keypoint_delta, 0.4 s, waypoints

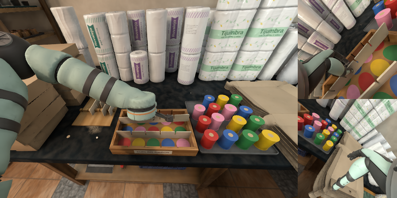R 483 243 43, -1 100 -1, 24 1 97, 81, tips 13 -10 103, 18 89 104, 3 90 105. L -1 376 315, 3 100 3, -13 4 -99, 0, tips 12 -34 104, 18 -46 105, 4 -45 105. Base. Head 14 29. Camera 450, -3 65 76, 100 5 0

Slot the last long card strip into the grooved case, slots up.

R500500500 L500528500500499501500499501t502479490i499514494m500508497 B500500500
